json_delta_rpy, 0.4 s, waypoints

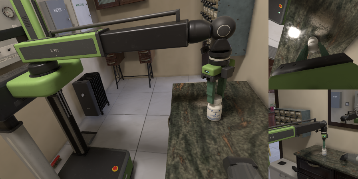R 855 -49 101, 0 0 -100, 75 66 0, 42. Camera 734 -611 474, -30 82 -48, 95 24 -17

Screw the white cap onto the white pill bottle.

{"arm": {"position": {"x": -1.3, "y": 0.0, "z": -3.0}, "rotation": {"roll": 0.0, "pitch": -0.4, "yaw": 0.0}, "grip": 0.29}}
